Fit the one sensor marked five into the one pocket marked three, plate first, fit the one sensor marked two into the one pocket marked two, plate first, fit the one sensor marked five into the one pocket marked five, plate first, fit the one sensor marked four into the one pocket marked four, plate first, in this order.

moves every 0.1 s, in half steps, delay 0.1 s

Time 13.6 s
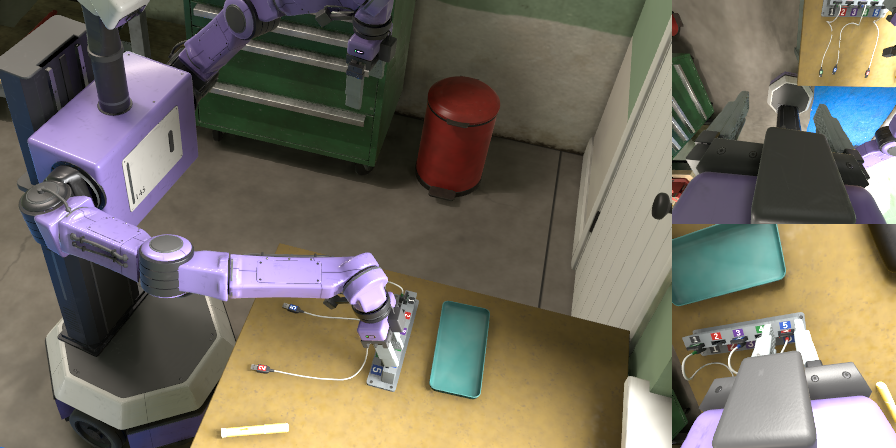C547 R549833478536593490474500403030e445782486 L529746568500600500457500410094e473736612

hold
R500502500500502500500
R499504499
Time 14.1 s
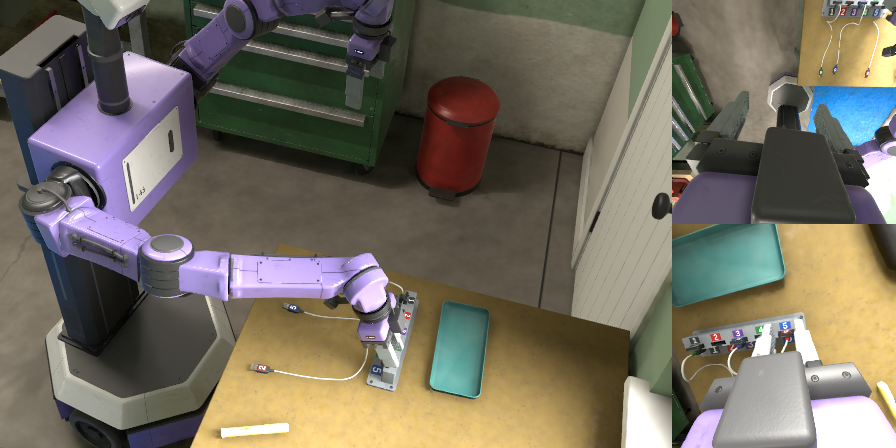C547 R549834478536593490473500404030e445782486 L529746568500600500457500410094e473736612

R500518500
R500516500
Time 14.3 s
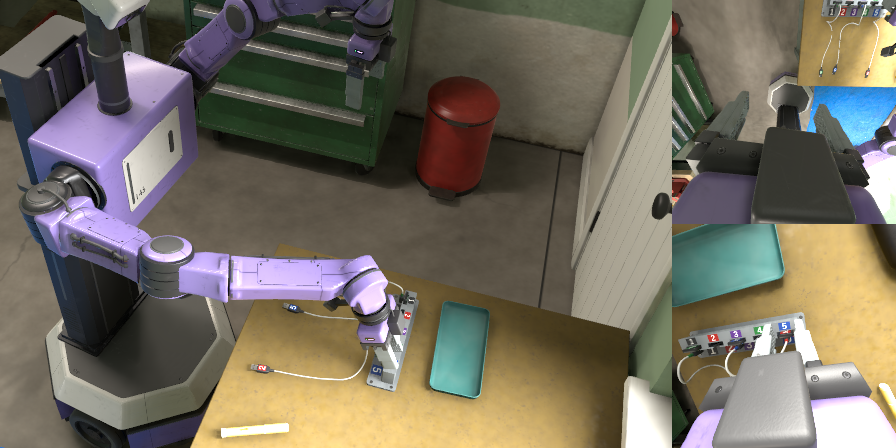C547 R549835478536593490473500404030e445782486 L529746568500600500457500410094e473736612

hold
R499506501
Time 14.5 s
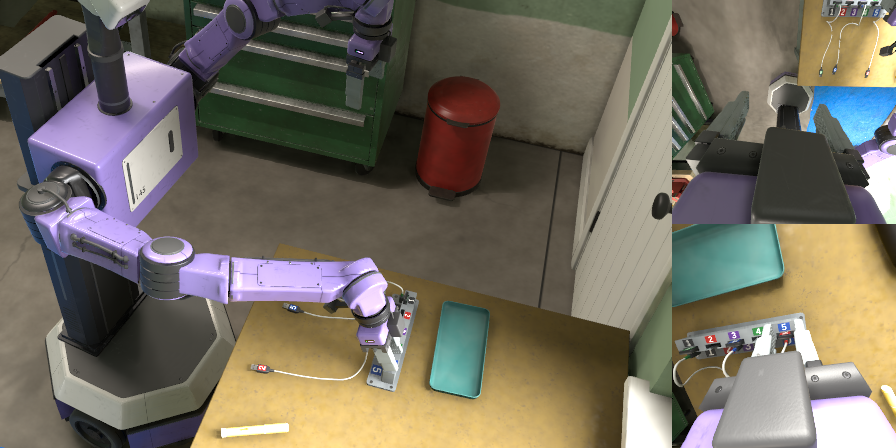C547 R549836478536593490473500404030e445783486 L529746568500600500457500410094e473736612

hold
hold
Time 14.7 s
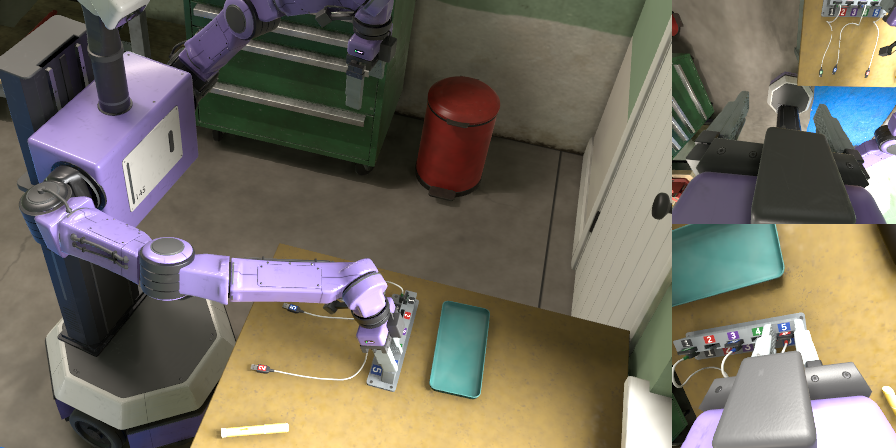C547 R548837478536593490473500404030e445783486 L529746568500600500457500410094e473736612

hold
R500498500500500500470
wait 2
R500500500
hold
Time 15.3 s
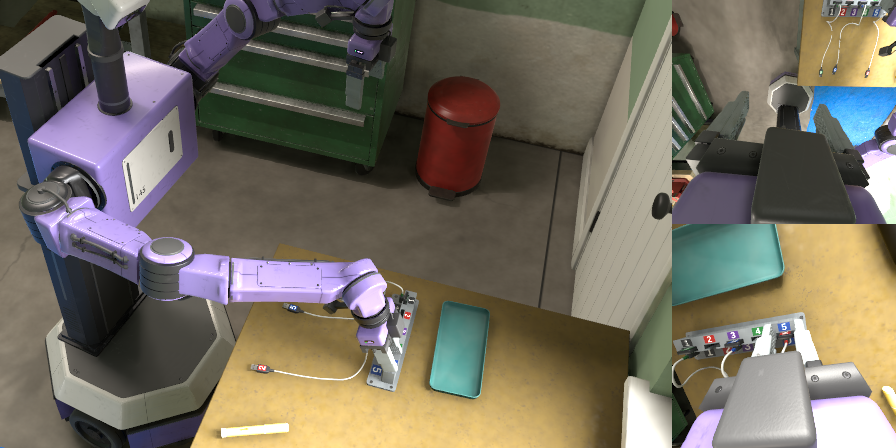C547 R548837478536593490473500404030e445783486 L529746568500600500457500410094e473736612

hold
hold
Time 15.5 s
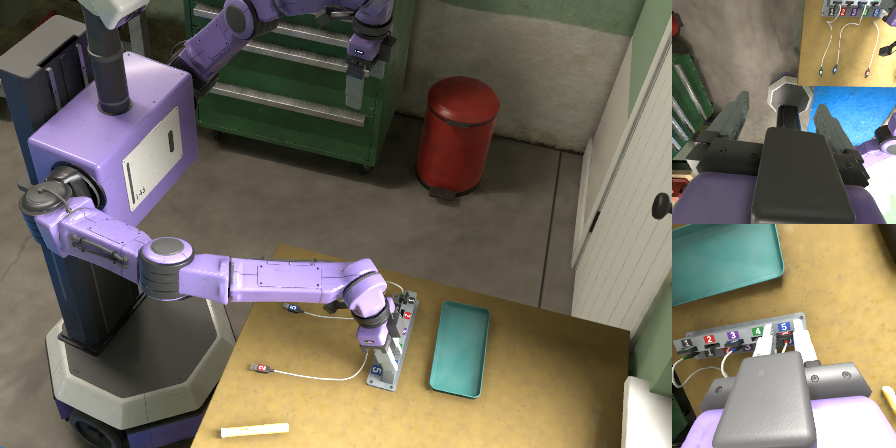C547 R549837478536593490473500404025e445783486 L529746568500600500457500410094e473736612

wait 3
R500496500
R500492500
